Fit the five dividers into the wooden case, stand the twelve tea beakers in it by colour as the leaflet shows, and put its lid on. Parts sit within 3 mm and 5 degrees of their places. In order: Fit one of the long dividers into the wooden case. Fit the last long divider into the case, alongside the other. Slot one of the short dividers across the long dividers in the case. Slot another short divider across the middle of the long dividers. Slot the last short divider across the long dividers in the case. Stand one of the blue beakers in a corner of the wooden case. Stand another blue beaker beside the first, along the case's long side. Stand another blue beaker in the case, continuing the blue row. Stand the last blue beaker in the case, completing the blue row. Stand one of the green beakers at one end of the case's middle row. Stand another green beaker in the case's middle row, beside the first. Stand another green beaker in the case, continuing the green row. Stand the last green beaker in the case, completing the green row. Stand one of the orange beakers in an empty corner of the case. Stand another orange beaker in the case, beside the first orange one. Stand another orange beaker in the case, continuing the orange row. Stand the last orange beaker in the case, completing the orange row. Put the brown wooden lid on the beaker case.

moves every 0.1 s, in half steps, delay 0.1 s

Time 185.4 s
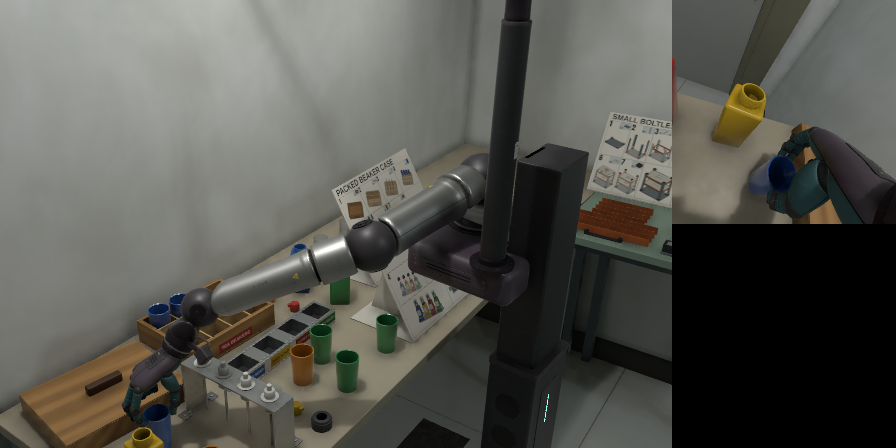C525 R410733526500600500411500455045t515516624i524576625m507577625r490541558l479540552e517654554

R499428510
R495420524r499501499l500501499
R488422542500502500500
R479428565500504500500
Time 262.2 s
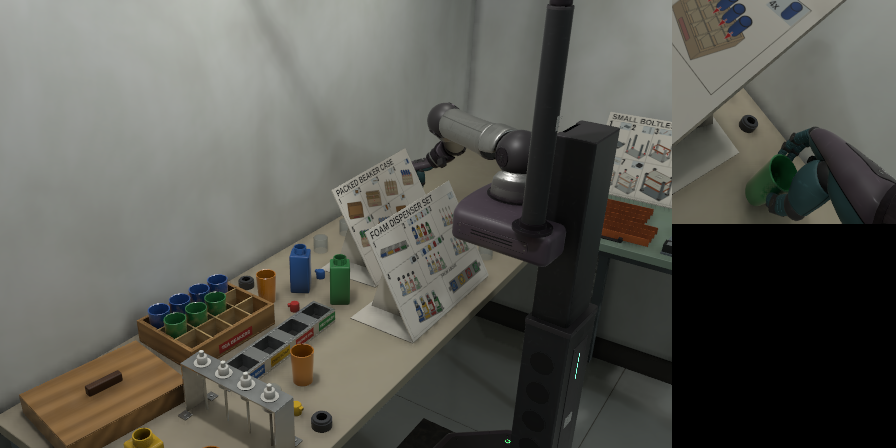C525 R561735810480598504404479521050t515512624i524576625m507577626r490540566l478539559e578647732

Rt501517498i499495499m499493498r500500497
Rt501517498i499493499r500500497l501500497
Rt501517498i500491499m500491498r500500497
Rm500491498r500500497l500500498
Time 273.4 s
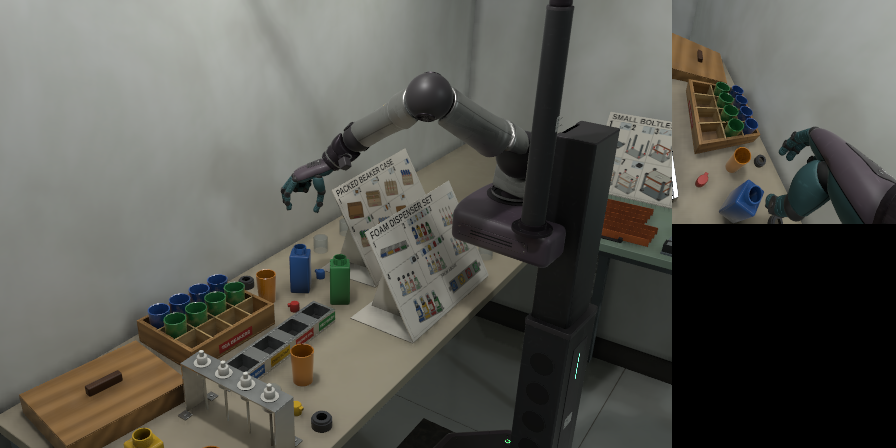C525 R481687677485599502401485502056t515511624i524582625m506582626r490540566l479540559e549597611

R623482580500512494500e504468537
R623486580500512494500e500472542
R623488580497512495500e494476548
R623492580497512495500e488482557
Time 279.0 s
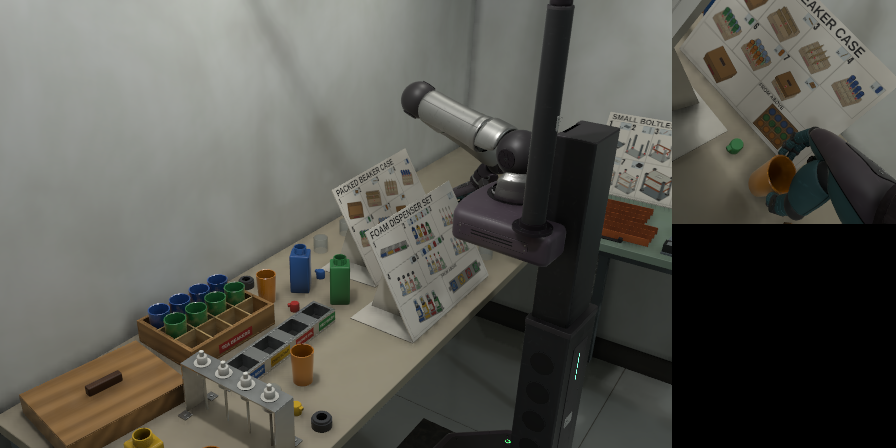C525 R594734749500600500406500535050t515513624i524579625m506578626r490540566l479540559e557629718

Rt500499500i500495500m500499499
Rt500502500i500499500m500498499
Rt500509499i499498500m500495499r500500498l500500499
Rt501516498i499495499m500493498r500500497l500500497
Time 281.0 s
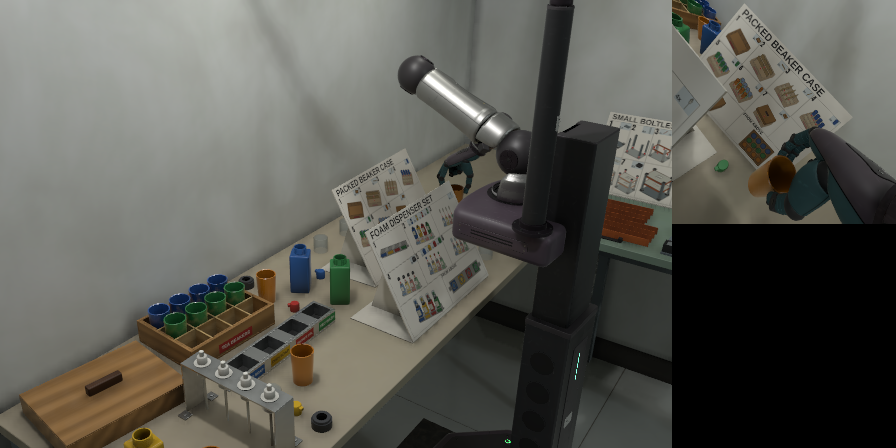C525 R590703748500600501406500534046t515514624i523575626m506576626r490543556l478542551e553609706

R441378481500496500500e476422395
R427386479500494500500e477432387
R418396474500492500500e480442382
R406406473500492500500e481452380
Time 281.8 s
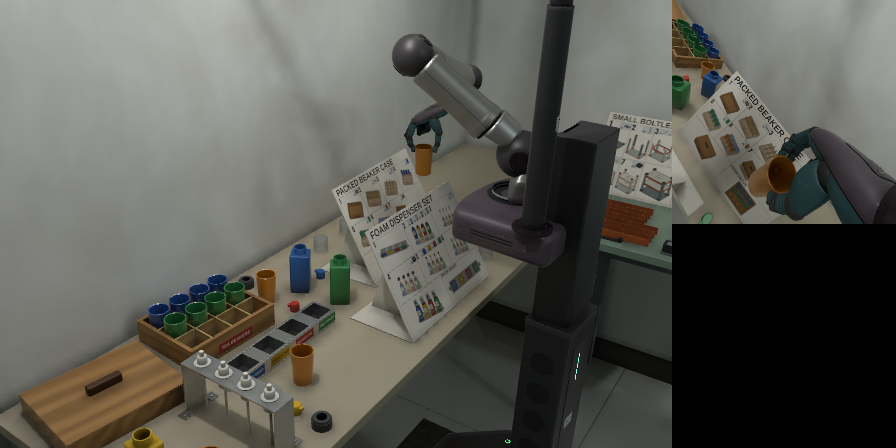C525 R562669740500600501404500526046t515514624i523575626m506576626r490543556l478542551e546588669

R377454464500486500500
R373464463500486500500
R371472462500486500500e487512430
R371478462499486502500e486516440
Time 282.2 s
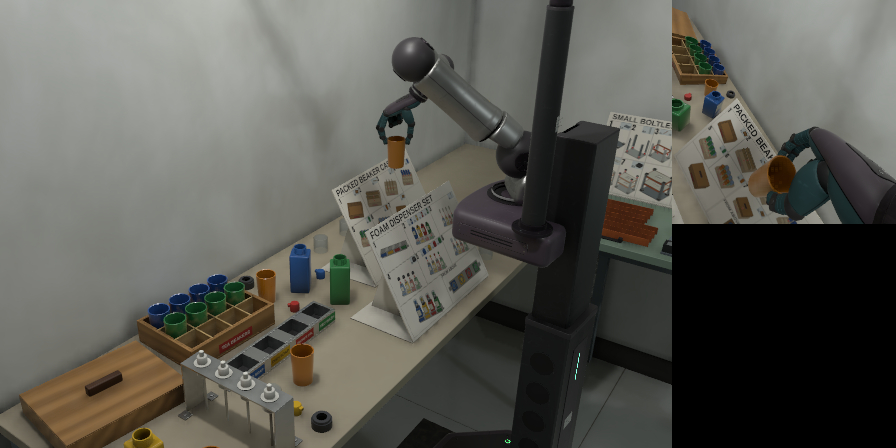C525 R541662734501600500402500519046t515514624i523575626m506576626r490543556l478542551e545587653

R371484462499486502500e486520448
R369488462499484502500
R369492462500484500500
R369500462500486500500
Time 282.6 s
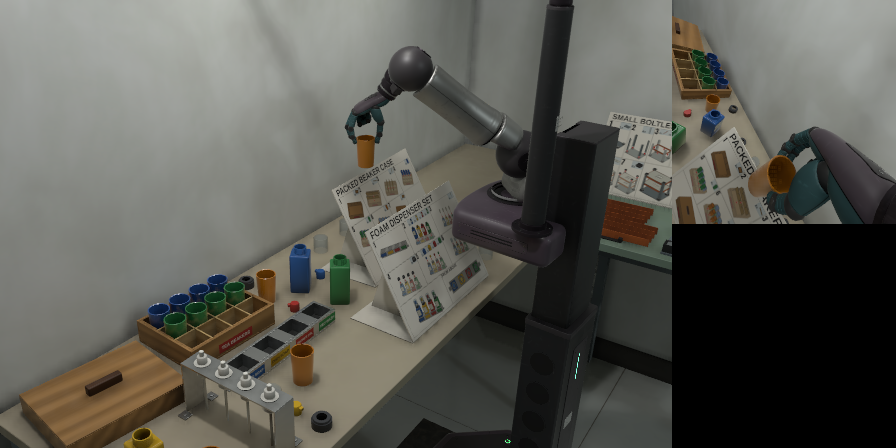C525 R518659728501600500401501510046t515514624i523575626m506576626r490543556l478542551e543590643

R371508462499488502500
R374520461499488502500
R379532465501488502500e472544490
R387552467501490502500e467554492
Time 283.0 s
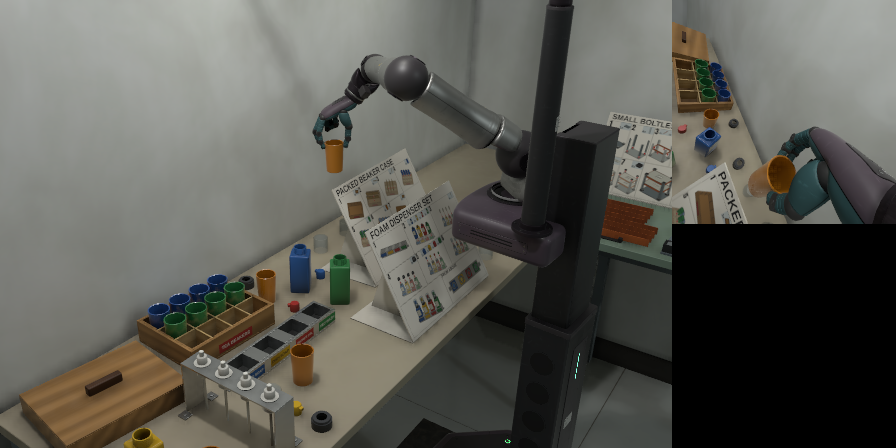C525 R496661721501600500400501502046t515514624i523575626m506576626r490543556l478542551e540594640

R396572470501492502500t500517498
R416594475
R439608482499496502500
R464608489
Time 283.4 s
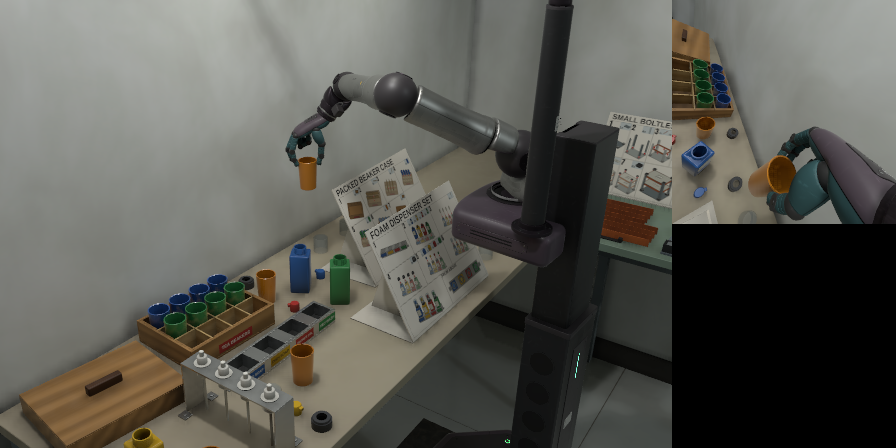C525 R478674716500600500400500498046t515514624i523575626m506576626r490543556l478542551e534603639

R485592496
R496560499
hold
hold
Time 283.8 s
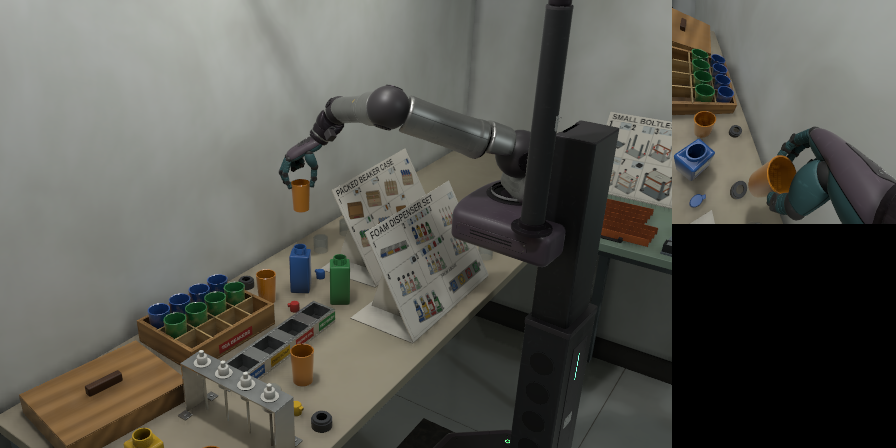C525 R474688715500600500400500497046t514514624i523575626m506576626r490543556l478542551e531611640

hold
hold
hold
hold
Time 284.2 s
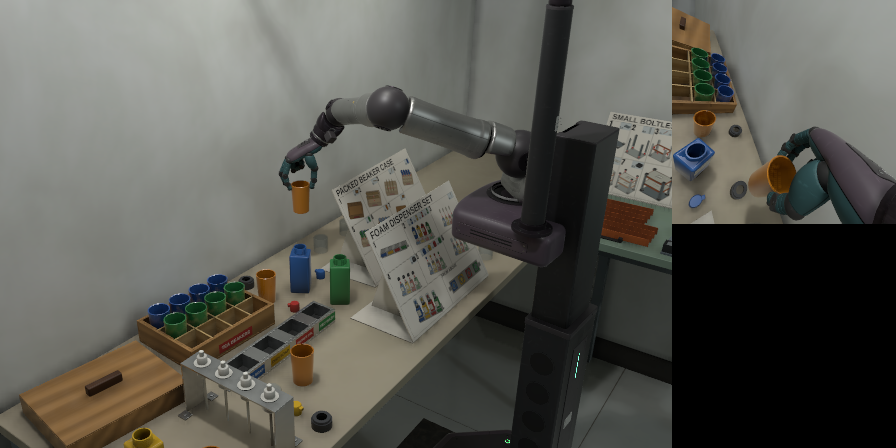C525 R475689715500600500400500497046t514514624i523575626m506576626r490543556l478542551e530612640

R506498502
Re498508499
hold
hold
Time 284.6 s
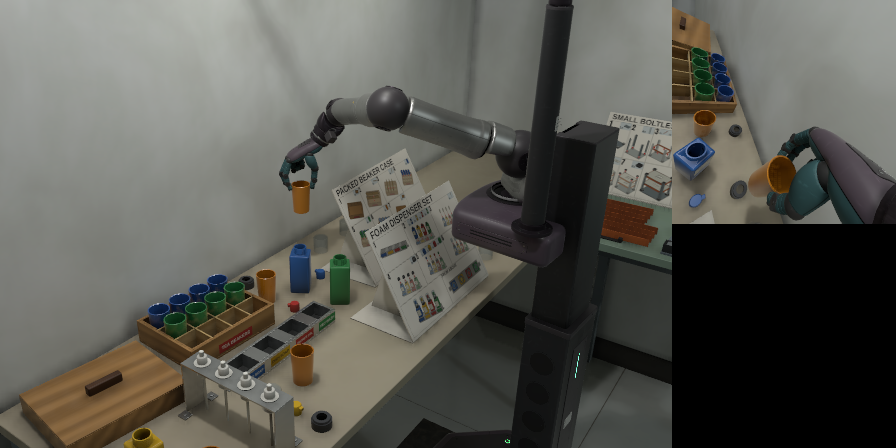C525 R475689715500600500400500497046t514514624i523575626m506576626r490543556l478542551e530612640

hold
hold
B500502500
B498507500
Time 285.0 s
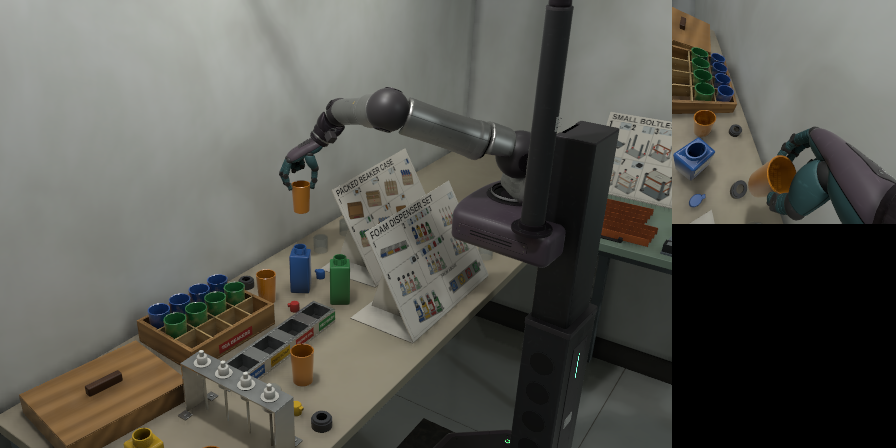C525 R475689715500600500400500497046t514514624i523575626m506576626r490543556l478542551e530612640

B496514500
B494522500
B493529500
B491536500
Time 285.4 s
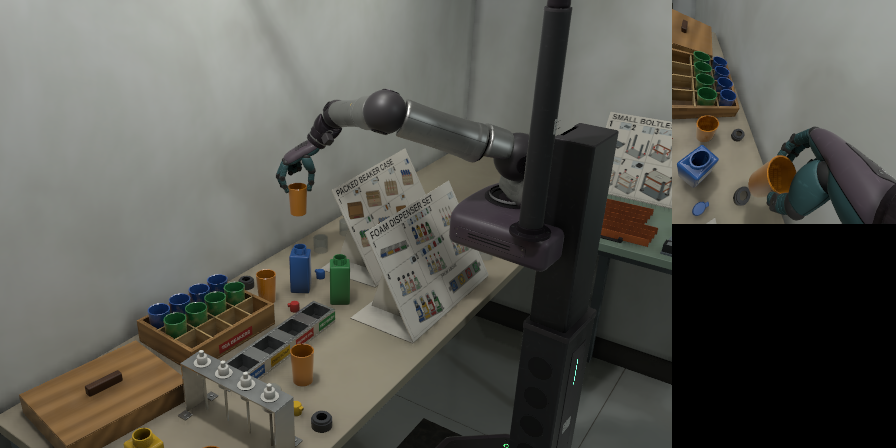C525 R472689709500600500400500497046t514514624i523575626m506576626r490543556l478542551e528612635

B490543500
B488549500
B487554500
Rt502518497i500492498m499491498 B486558500
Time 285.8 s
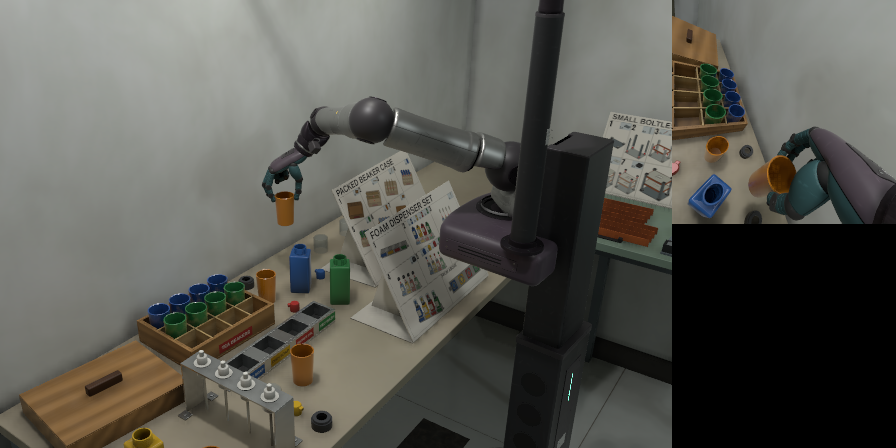C525 R463689692500600500400500497046t514514624i523575626m506576626r490543556l478542551e520612620

B485561501
B484564501
B483567500
B483569500
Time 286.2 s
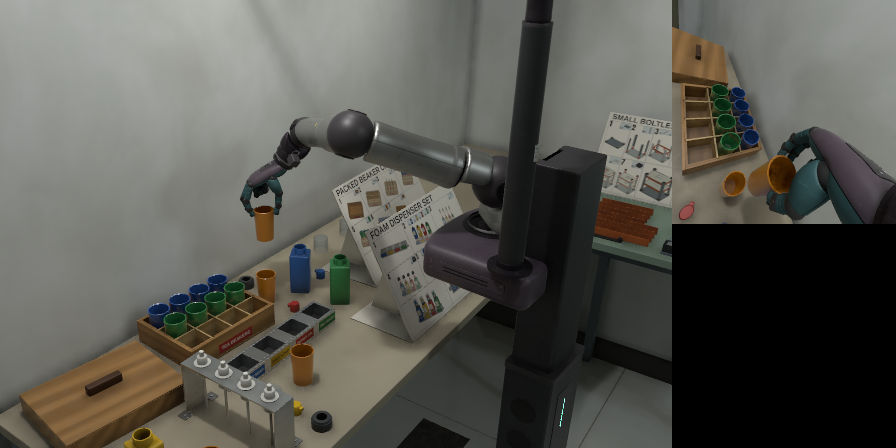C525 R451689668500600500400500497046t515514624i524575625m506576626r490543556l478542551e508612596

B483569500
B483568500
B483567500
B484564500
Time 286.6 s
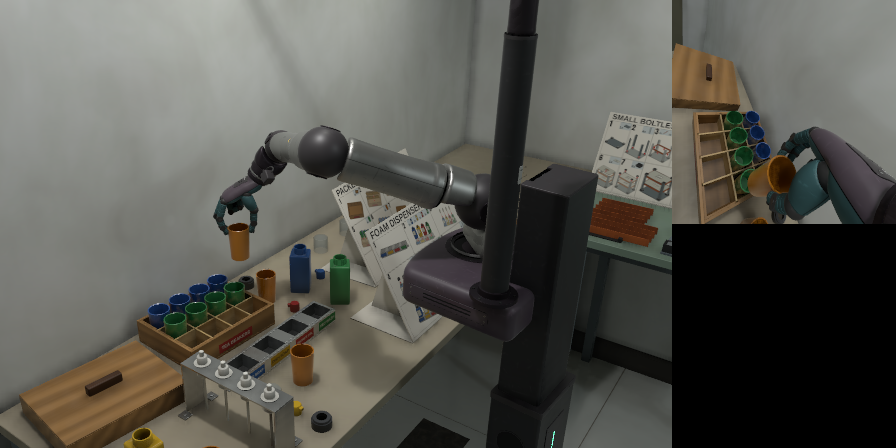C525 R438689642500600500400500497046t515514624i524575625m506576626r490543556l478542551e495612570

B485561500
B486558501
B487554501
B488548500
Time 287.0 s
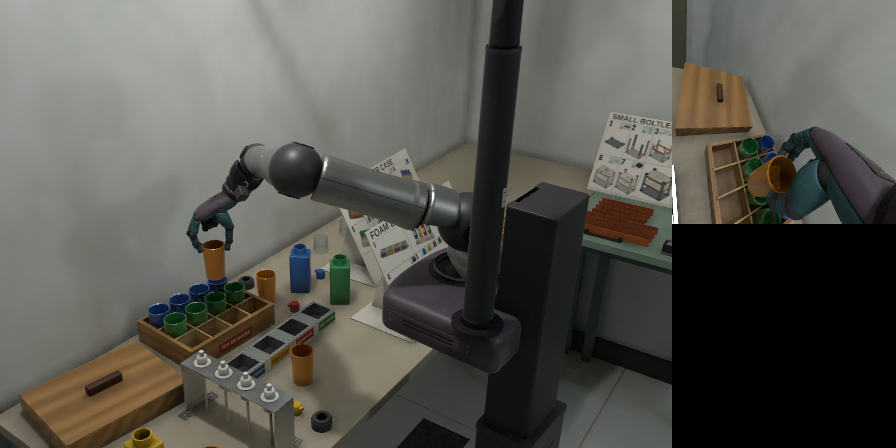C525 R426689618500600500400500497046t515514624i524575625m506576626r490543556l478542551e483612546

B489542500
B491536500
B493529500
B495522500
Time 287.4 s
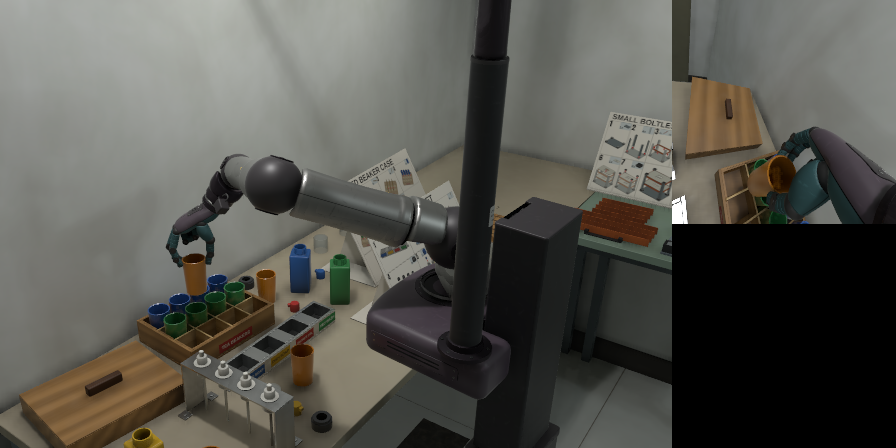C525 R418689603500600500400500497046t515514624i524575625m506576626r490543556l478542551e474612529

B497514500
B498507500
hold
R504496501
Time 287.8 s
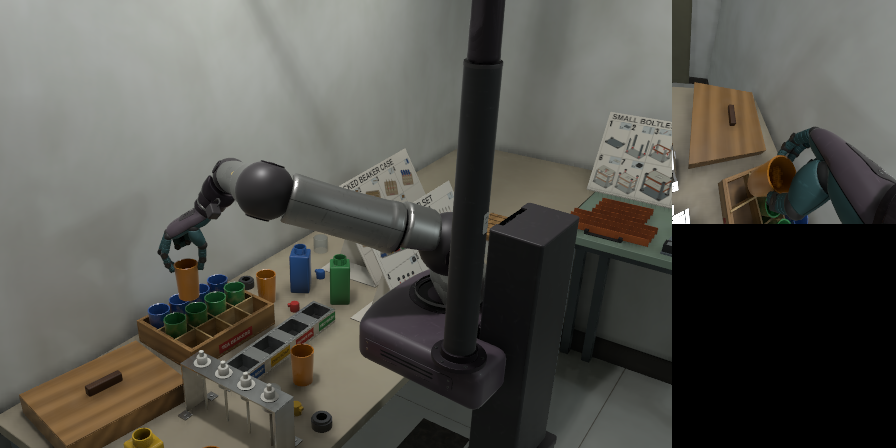C525 R415689598500600500400500497046t515514624i524575625m506576626r490543556l478542551e471612523

hold
hold
hold
hold
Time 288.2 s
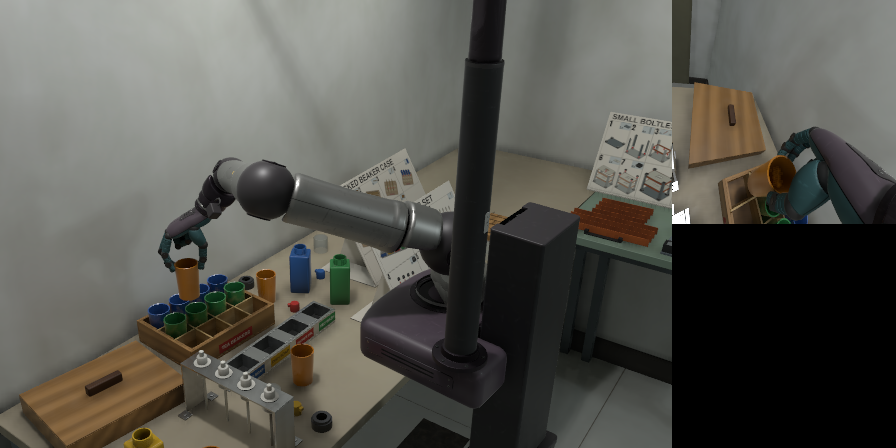C525 R415689598500600500400500497046t515514624i524575625m506576626r490543556l478542551e471612523

hold
R502498501500498500500
R501500502
R501504502500496500500
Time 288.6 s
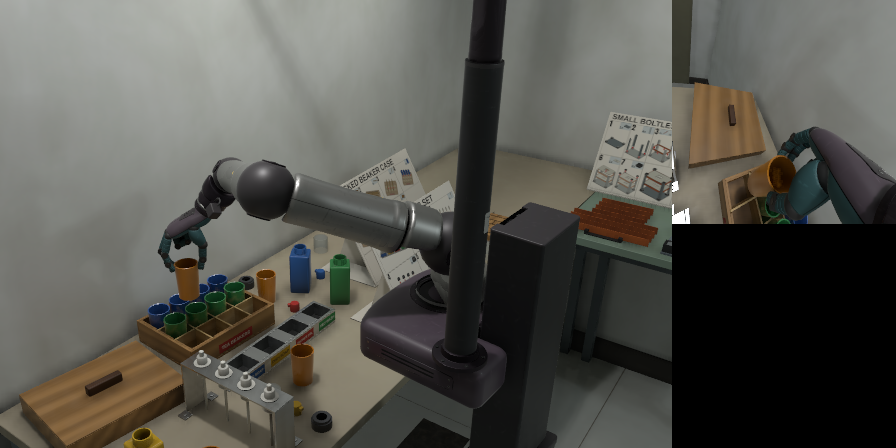C525 R415689598500600500400500496046t515514624i524575625m506576626r490543556l478542551e471612523

R501508502500496500500
R501512502500496500500
R501518502500496500500
R503534503500496500500
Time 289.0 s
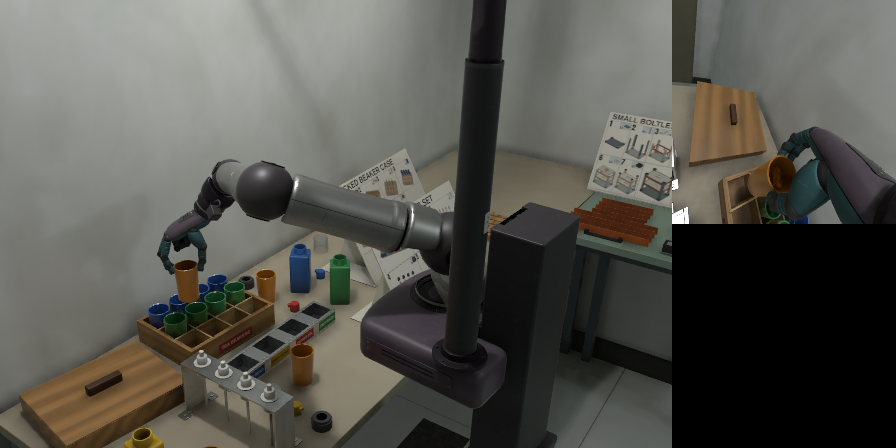C525 R415691598500600500400500494046t515514624i524575625m506576626r490543556l478542551e471613524

R501550502500496500500
R501568502499496502500t500517498i499492499m501491498
R501574502
R504562501e488538513
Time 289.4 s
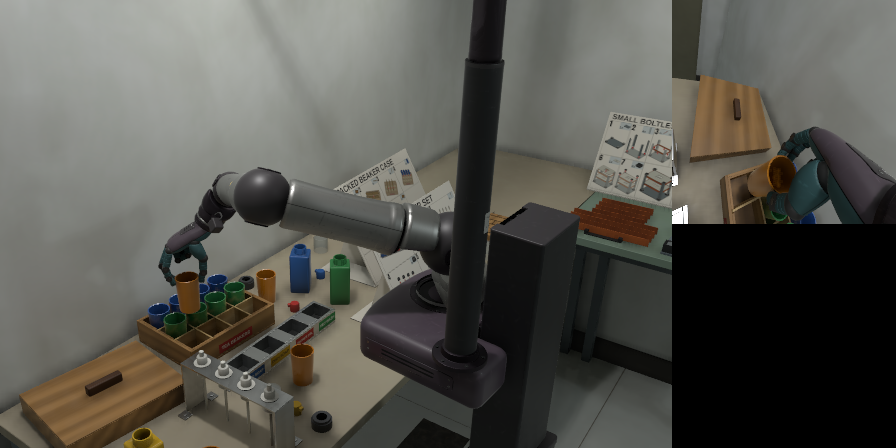C525 R415700599500600500400500492046t515514624i524575625m506576626r490543556l478542551e469617526

R504544501e490534505
R504524499e494522498
Re498510501
hold
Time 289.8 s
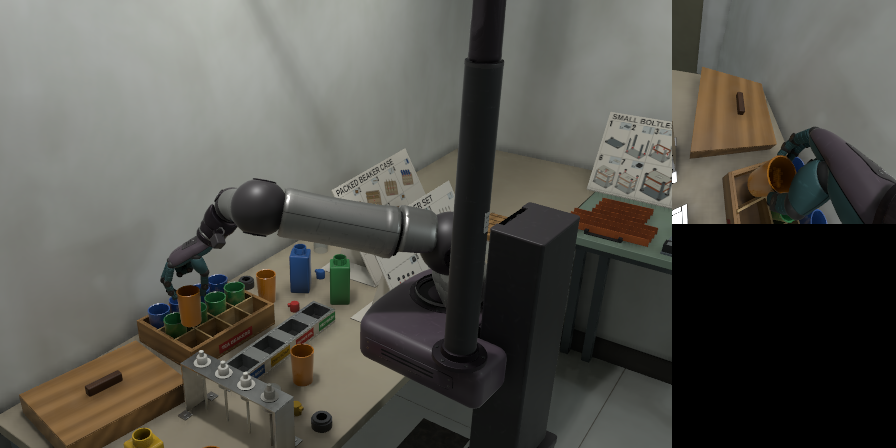C525 R415707599500600500400500491046t514514625i524575625m507576626r490543556l478542551e468622528

Rt502518498m499491498
hold
hold
R502514499502500499500
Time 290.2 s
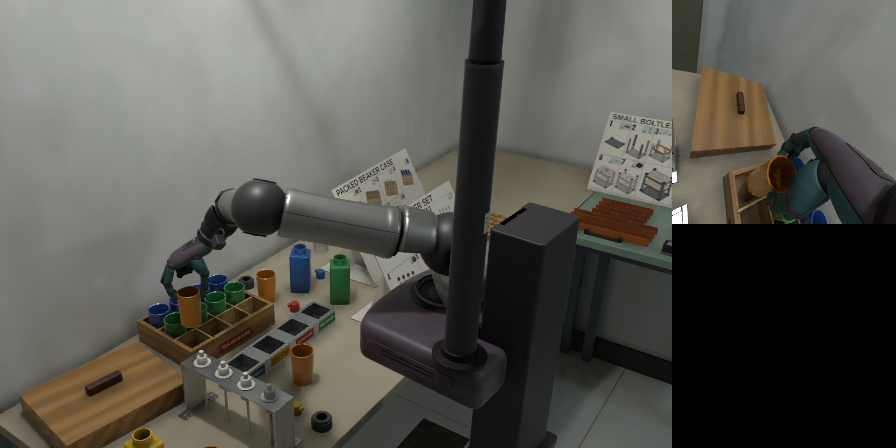C525 R415708599500600500400500491046t515514625i524575625m506576626r490543556l478542551e468623528

R502534499504500499500
R503558497
R504572499504500501500
R504578499
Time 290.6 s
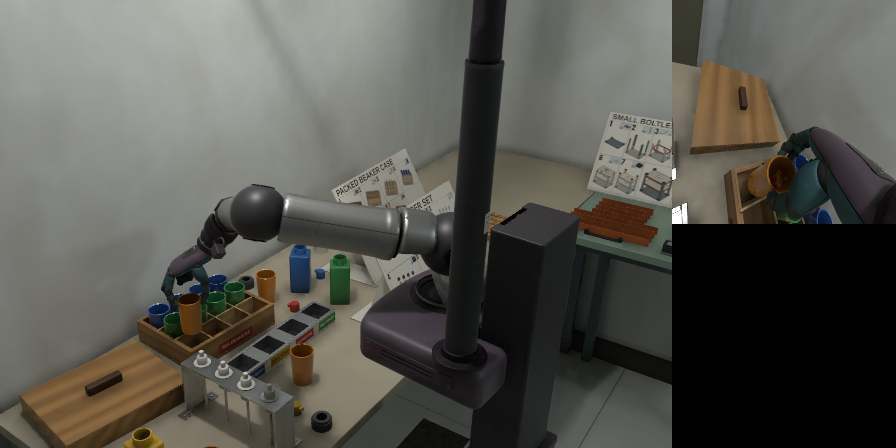C525 R415714599500600502400500491046t515515625i524575625m506576626r490543556l478542551e467625528

R504580501e490554512
R504570501
R504560501
R504542499
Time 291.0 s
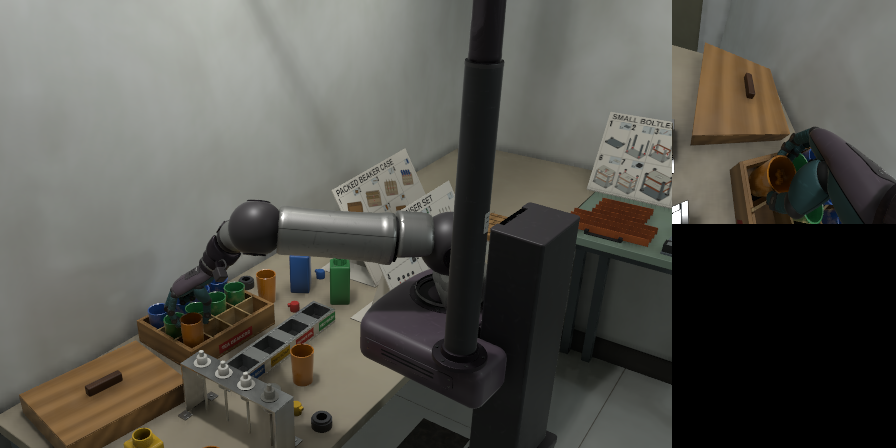C525 R415727599500600502400500491046t515515625i524575625m506576626r490543556l478542551e465633529

R504528499
R502512499
hold
hold
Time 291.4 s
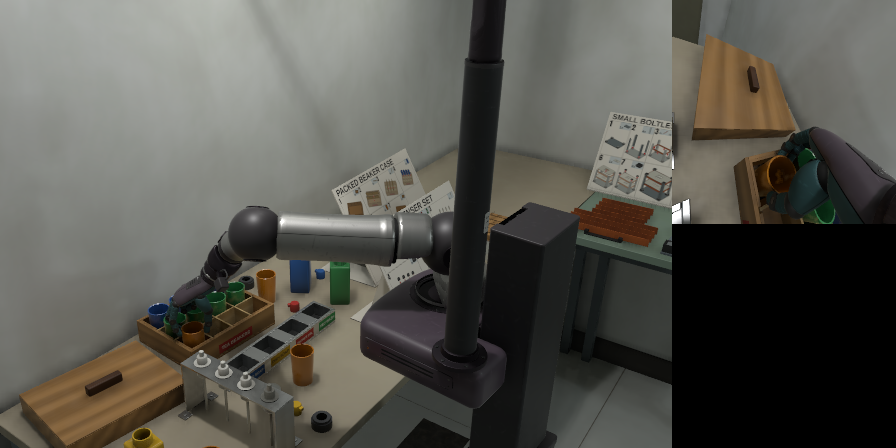C525 R415732599500600503400500492046t515515625i524575625m506576626r490543556l478542551e465637531

hold
Rt501509499i499496499m500495499
Rt501500500i500499500m500499500
Rt500498500i500502500m500502500
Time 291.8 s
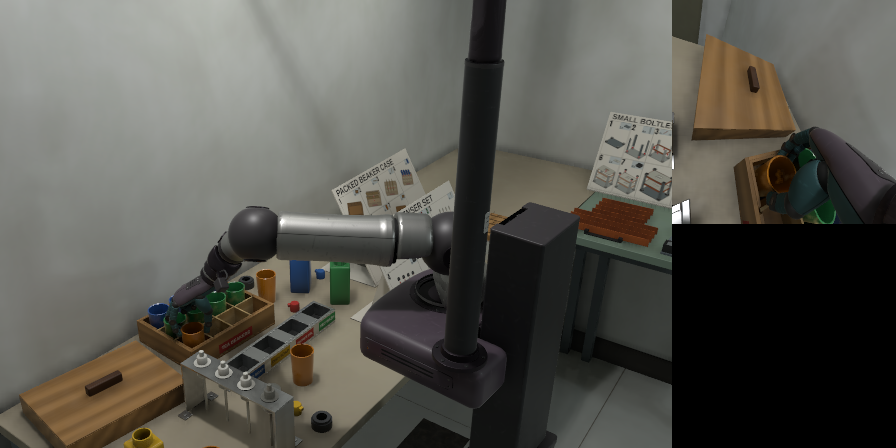C525 R415732599500600503400500491047t515514625i524576625m506576626r490543556l478542551e465637531

Rt500496500i500504500m500505500
Rt500496500i500507500m500507500r500499502l500499501
Rt500498500i500505500r500496503l501498505
R502500501t500501499m500502499r500499505l500499503
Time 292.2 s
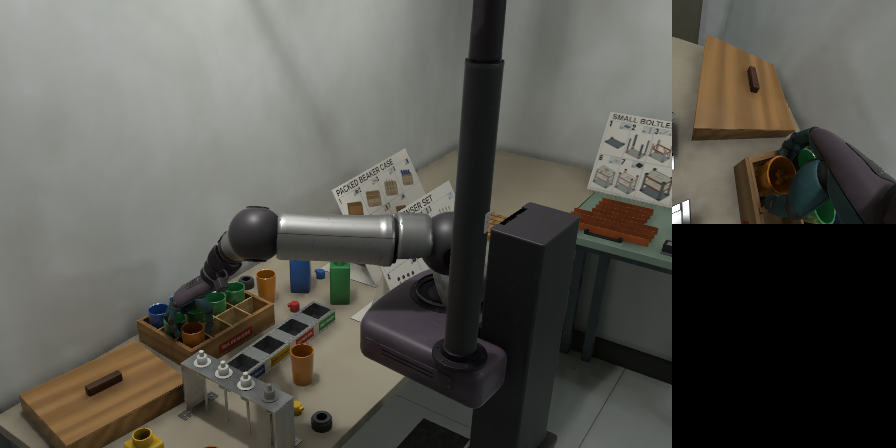C525 R415732599500600503400500491057t515510625i524581625m506582626r490542557l478542552e465637531

Rr500499503l501498505
Rt500501500r500501505
Rl501499504
R504490501r500501503l500500502
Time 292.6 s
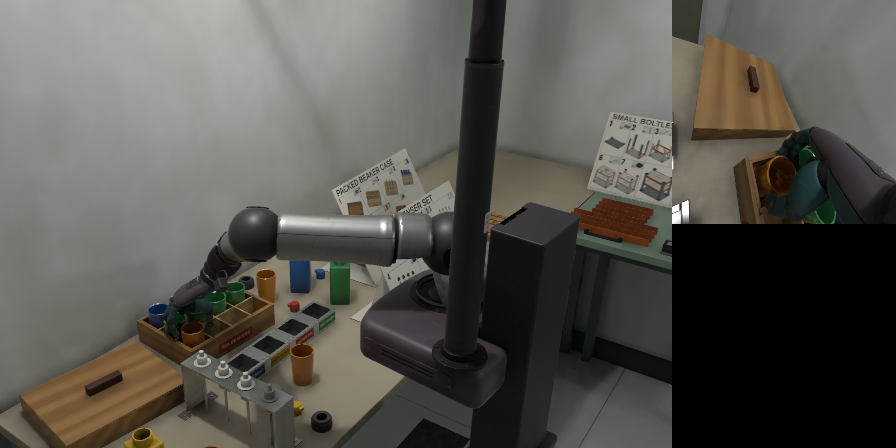C525 R415732599500600503400500491057t515511624i524582625m506583625r490541563l479539558e465637531

R504478499r500500502
R505464504l500500501
R507458506r500499501
R515456521r500499501
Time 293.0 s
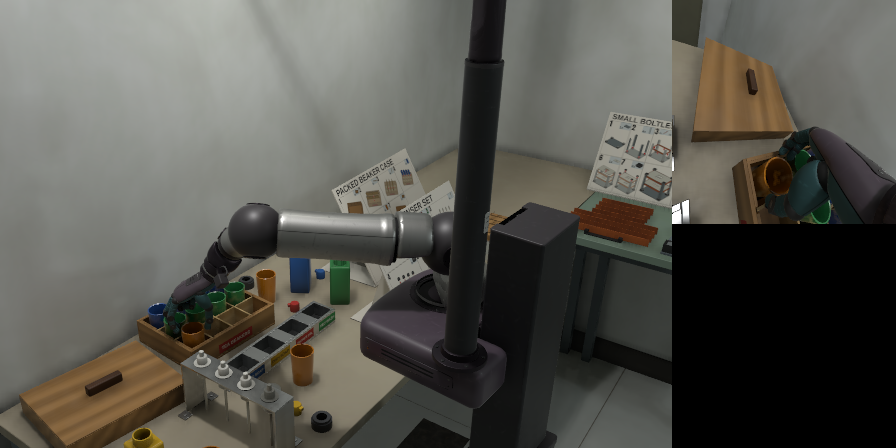C525 R415729599500600503400500491057t515511625i524582625m506583625r490541565l478539560e465635530

R524458538500502500500e501488519
R535460564500504500500
R550464587498506499500
R558470607498510499500
